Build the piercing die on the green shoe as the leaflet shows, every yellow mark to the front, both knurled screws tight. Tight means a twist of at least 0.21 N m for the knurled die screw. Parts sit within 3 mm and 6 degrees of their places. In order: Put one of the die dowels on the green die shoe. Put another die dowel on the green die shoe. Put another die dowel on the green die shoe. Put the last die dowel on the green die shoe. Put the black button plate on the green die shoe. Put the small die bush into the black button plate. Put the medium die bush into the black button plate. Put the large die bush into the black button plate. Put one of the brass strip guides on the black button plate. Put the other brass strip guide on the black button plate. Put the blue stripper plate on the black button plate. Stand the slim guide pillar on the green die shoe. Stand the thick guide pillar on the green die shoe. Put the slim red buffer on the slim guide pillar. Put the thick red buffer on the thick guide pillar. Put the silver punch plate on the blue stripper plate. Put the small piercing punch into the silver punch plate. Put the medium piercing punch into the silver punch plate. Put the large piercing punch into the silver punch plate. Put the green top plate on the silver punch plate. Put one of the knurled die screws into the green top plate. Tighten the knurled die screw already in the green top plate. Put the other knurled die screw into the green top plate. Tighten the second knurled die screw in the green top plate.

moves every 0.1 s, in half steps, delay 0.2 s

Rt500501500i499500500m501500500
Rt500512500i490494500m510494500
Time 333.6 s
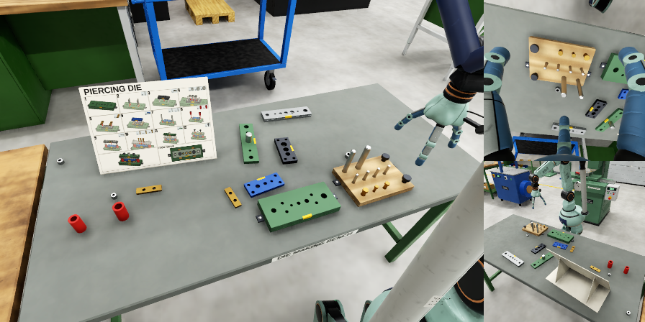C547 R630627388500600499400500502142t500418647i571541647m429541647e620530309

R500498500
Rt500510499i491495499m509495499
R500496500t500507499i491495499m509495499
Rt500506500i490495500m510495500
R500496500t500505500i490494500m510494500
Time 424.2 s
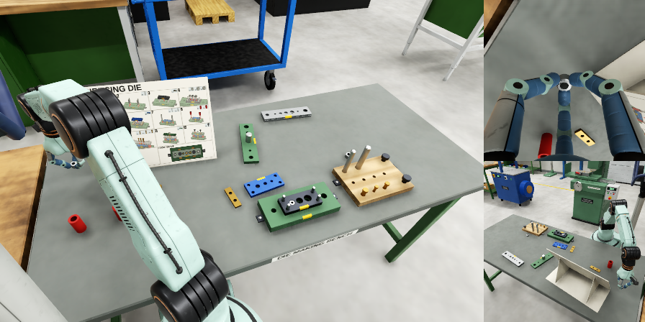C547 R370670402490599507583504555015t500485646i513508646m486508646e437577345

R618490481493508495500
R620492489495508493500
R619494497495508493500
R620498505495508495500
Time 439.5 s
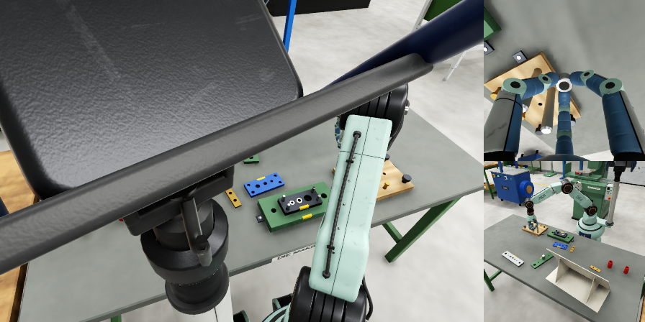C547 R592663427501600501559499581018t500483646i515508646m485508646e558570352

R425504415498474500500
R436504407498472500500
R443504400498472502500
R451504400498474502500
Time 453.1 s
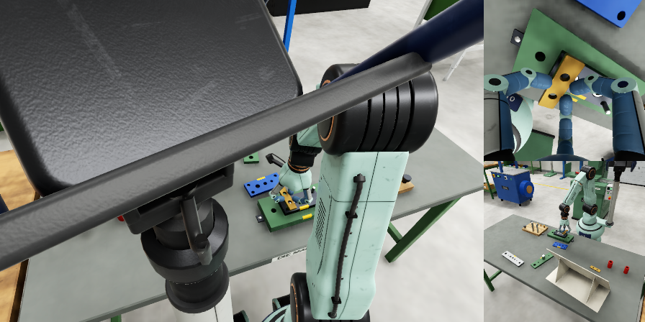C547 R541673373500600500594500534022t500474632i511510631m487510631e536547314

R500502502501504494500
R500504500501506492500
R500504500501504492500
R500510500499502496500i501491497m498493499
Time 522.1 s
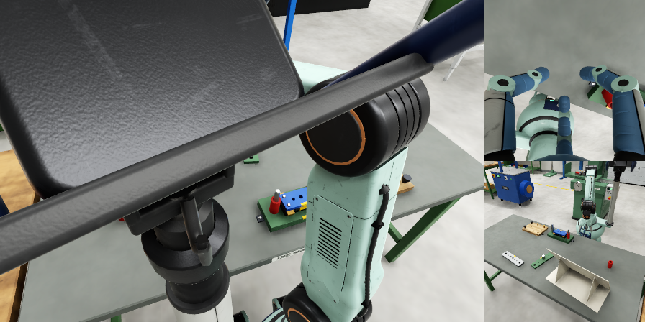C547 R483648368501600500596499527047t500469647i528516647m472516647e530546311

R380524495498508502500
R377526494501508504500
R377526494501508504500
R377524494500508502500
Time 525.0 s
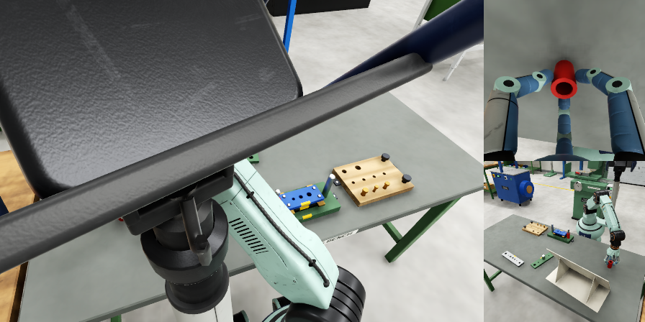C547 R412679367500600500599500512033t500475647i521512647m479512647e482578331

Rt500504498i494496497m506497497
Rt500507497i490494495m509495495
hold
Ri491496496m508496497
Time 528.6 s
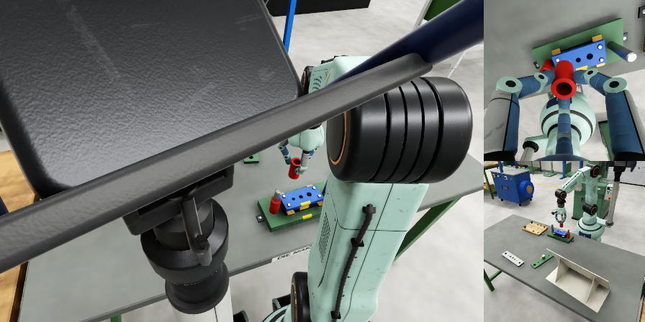C547 R546641381499600500587501450028t500477647i519510647m481511646e535544302

R591494512500512498500
R570512509500510498500
R542528507
R519538505500502498500
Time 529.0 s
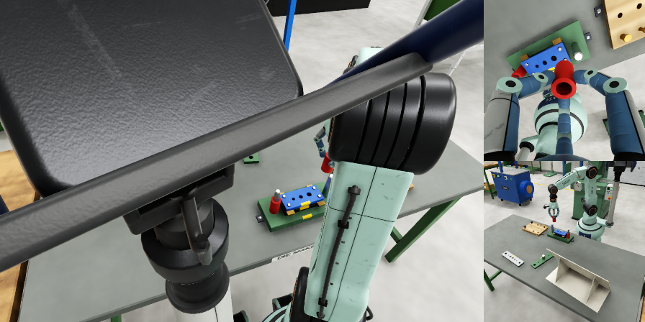C547 R569637383499600500581501441028t500477647i519510647m481511646e537545308

R506526501
Rt500506497i492497497m507495497
hold
hold
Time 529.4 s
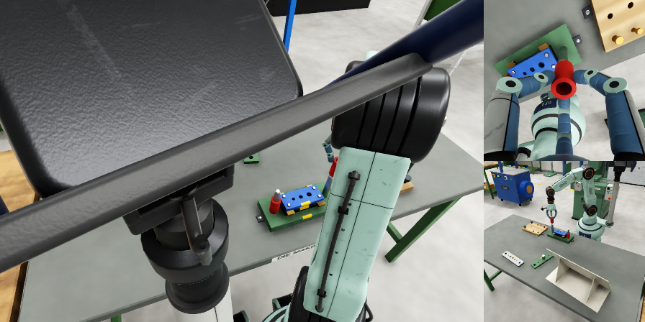C547 R574644384499600500579500439028t500477647i519510647m481511646e540546313

R498510502
R496518503
R496520501
R498520500
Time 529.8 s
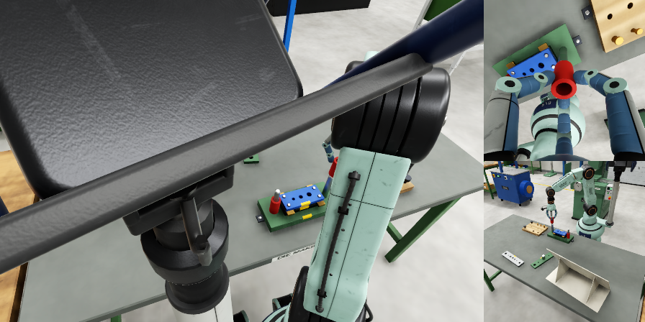C547 R574644384500600500579500439028t500477646i518511647m481510646e540546313

R500526500
R500536500
R500544500
R500548500
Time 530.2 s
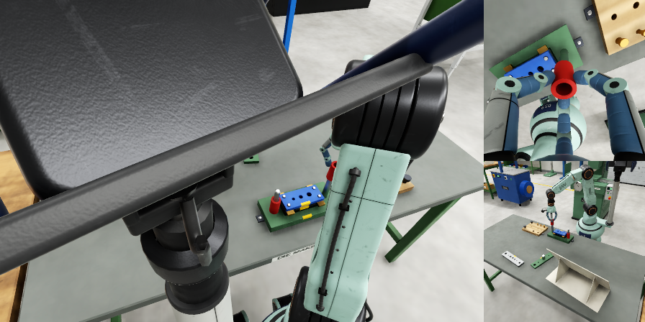C547 R574649385500600500579500439028t500477646i518511647m480510646e540547315

R500550500
R500550500
R500550500
R500550500
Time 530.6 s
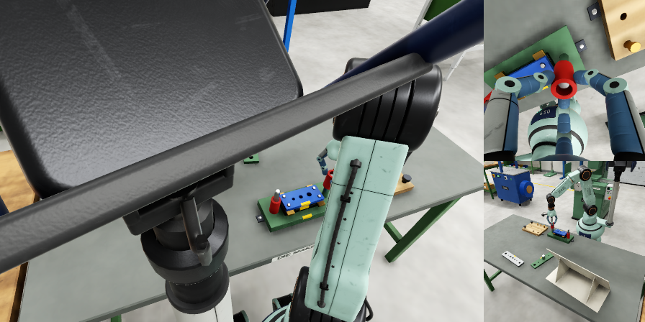C547 R574660385500600500579500439029t500477646i519511647m480510646e542548320

R500540500i493495497
R500530500
R500516500
hold
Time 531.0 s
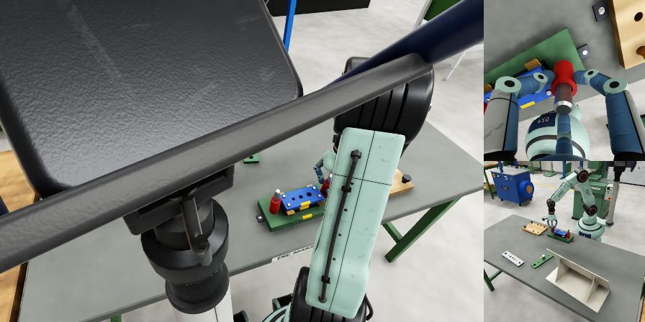C547 R574670385500600500579500439029t500477646i519511647m480510647e544551326

hold
Rt500505498i494497497m506497497
Rt500502499i498499499m502499499
Rt500499500i501500500m499500500
Rt500497500i503501500m497501500
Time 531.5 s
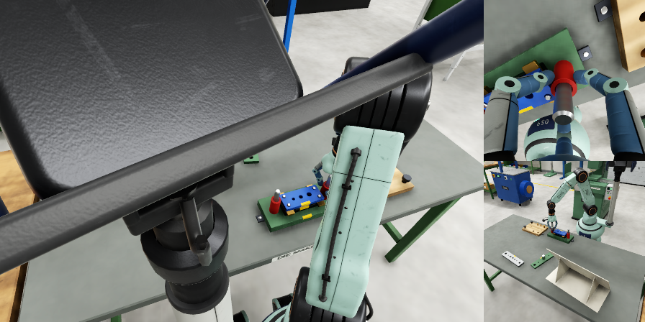C547 R574672385500600500579500439029t500477646i519511647m480511646e545551327

Rt500495500i504502500m496502500
Rt500493500i507504500m494504500
Rt500496500i505503500m496503500
Rt500499500i503502500
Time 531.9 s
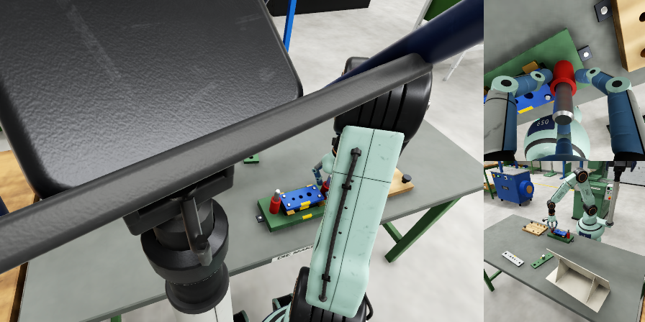C547 R574672385500600500579500439037t500472646i522512647m477512646e545551327

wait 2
R500498500
R500482500
R500462500
R498440500500496500500
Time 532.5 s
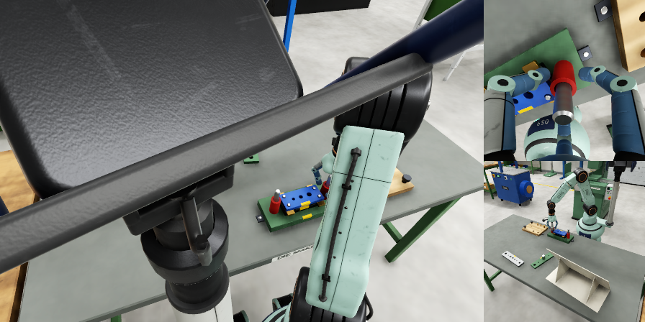C547 R574672385500600500579500439044t500470646i526515647m474514646e545551327

R494426501500490500500t500493500i505503500m495504500
R485434507500474500500t500482500i515509500m484510500
R476452512500458498500t500475500i521513500m478513500
R468474517500448498500t500481500
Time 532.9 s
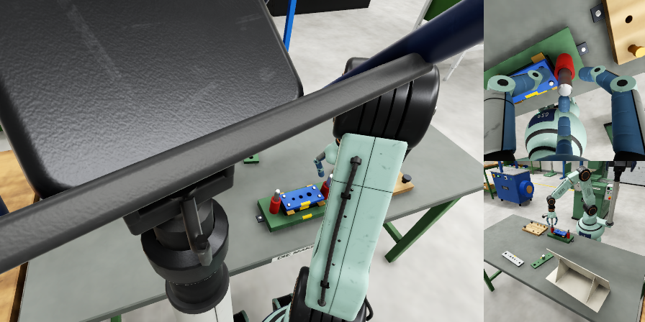C547 R573660385500600500581500442046t500469646i527515647m473515646e542548320

R464492518498442500500
R464498518498436500500
R464500518500438500500
R464500518500438502500
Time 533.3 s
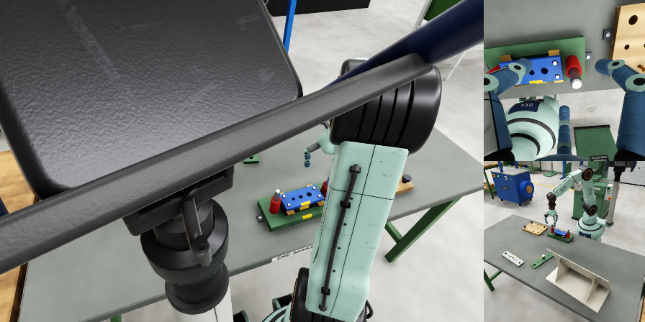C547 R567653388501600500597500476093t500445646i547527647m453527647e540547317

R464500518500438502500
R464500518500438500500
R464498518500438500500
R464498518500438500500
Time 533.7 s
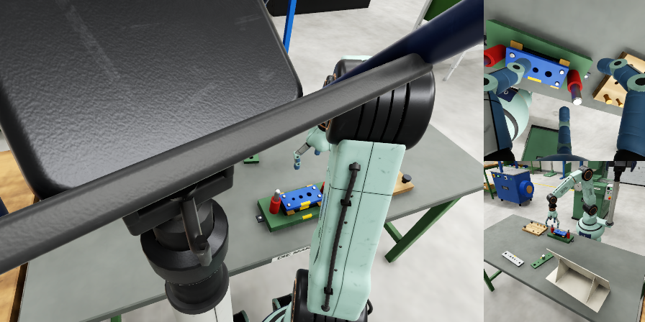C547 R559653392500600500597500524095t500444646i548528647m452528647e539548319

R464500518502438500500
R464500518500438502500
R464500518500438502500
R464500518500438500500
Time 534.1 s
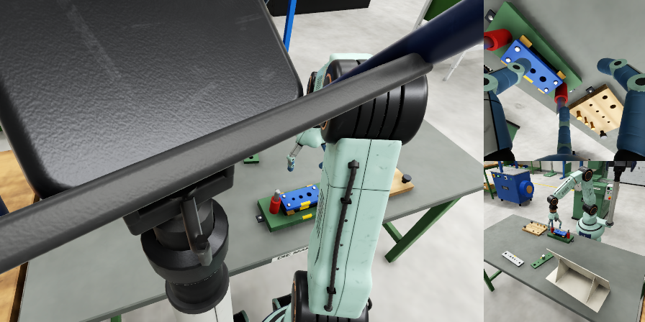C547 R551653396500600500575499566095t500444646i548528647m452528647e538549321

R464498518500438500500
R462498518500438500500
R462500518502436500500
R464500518502438500500
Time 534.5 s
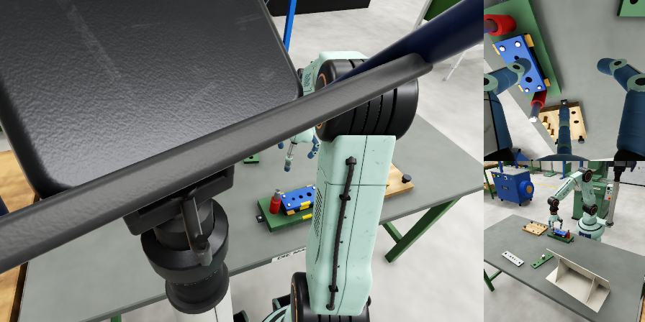C547 R543653400500600500537500593095t500444646i548528647m452528647e537550323

R464498518500438500500
R464500518500438500500
R464500518500438500500
R466498518500438500500
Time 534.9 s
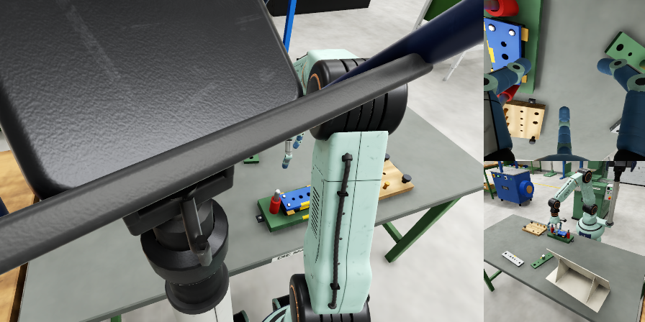C547 R535652404500600500489500599095t500444646i548528647m452528647e535551326

R464498518500438502500
R464500518500438500500
R464500518500438500500
R464500518500438500500
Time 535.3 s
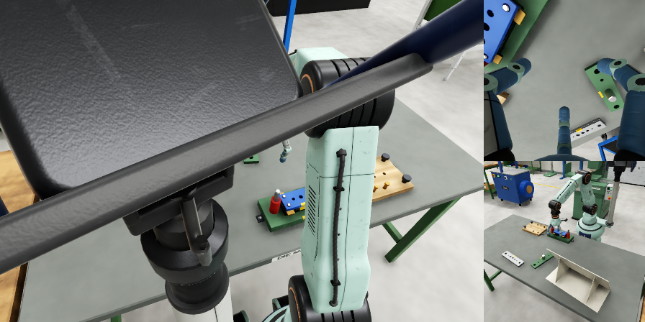C547 R529652408500600500449500586095t500444646i548528647m452528647e534553330

R464500518500438500500
R462498518502438500500
R464498518502438500500
R464500518500438500500
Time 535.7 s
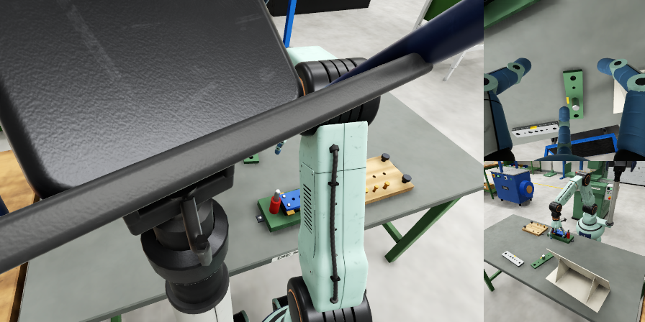C547 R521652412500600499415500553095t500444646i548528647m452528647e531555333

R464500518500438500500
R464500518500438500500
R464498518500438500500
R464500518500438500500
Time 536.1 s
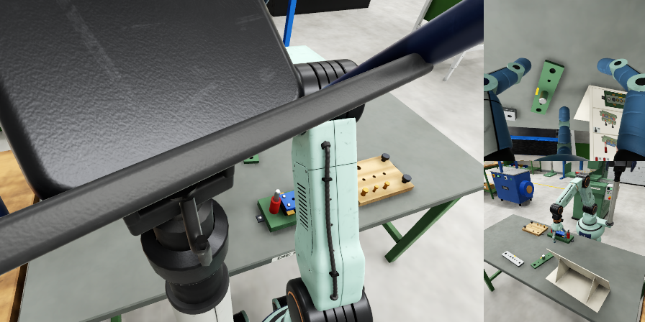C547 R512652416500600499400500502095t500444646i548528647m452528647e529558337

R466502516500440500500
R470510515502446502500
R474520512502458502500
R485532507500474500500
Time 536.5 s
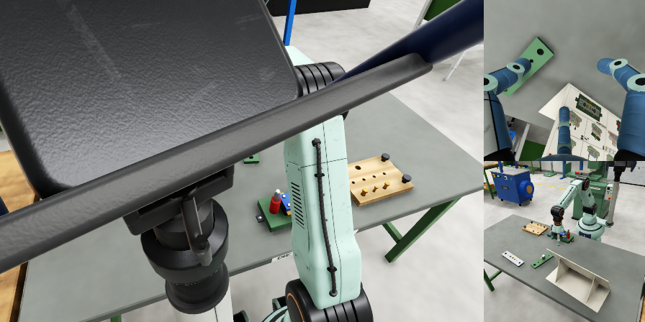C547 R504652420501600499410500457095t500444646i548528647m452528647e525561341

R495536505500488500500
R498524502
R500508500
hold
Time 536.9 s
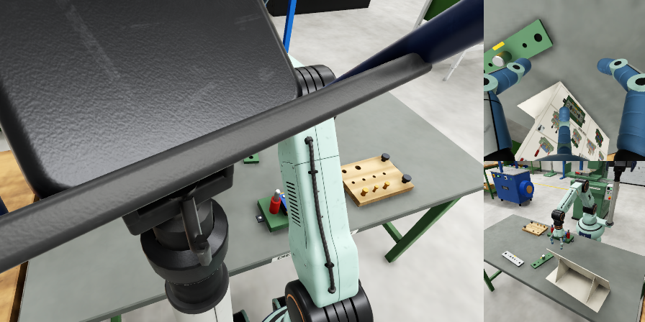C547 R501657422500600499422500438095t500444646i548528647m452528647e523564345

hold
hold
B500499500
B501496500
B502492500
